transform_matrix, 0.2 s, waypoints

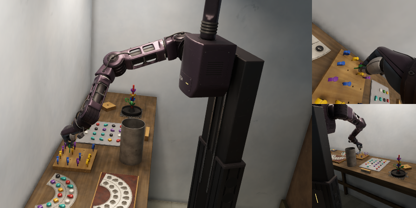R 558 -115 941, -11 -18 -98, 85 -53 0, 0, tips 12 34 105, 14 44 106, 6 36 58, -8 35 51, -18 34 46. Base. Camera 683 1199 1740, -32 -86 -41, -95 31 10
matrix: 0.522 0.845 -0.113 0.558 0.827 -0.534 -0.176 -0.115 -0.209 -0.001 -0.978 0.941; gripper: 0.000; thumb: 0.012 0.034 0.105; index: 0.014 0.044 0.106; middle: 0.006 0.036 0.058; ring: -0.008 0.035 0.051; little: -0.018 0.034 0.046
base: 0.000 0.000 0.000

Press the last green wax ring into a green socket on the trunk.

matrix: 0.515 0.850 -0.113 0.552 0.840 -0.526 -0.132 -0.113 -0.172 -0.027 -0.985 0.956; thumb: 0.013 0.042 0.103; index: 0.015 0.039 0.104; middle: 0.006 0.036 0.059; ring: -0.008 0.034 0.051; little: -0.018 0.034 0.047
